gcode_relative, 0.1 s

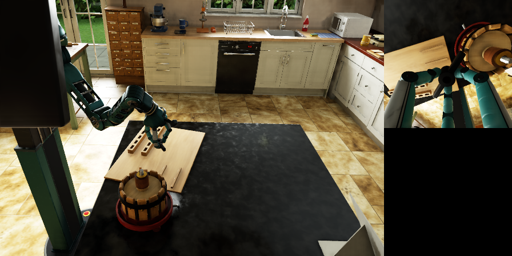R 558 -206 283, 4 2 -100, -83 -55 -5, 26, tips 0 -24 152, 17 10 152, -17 10 152. Base. Camera 754 -1160 952, -5 85 -53, 100 7 2

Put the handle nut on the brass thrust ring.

G91 G1 X-7.0 Y-26.4 Z-0.7 A0.0 B0.4 C-1.8 S11.5
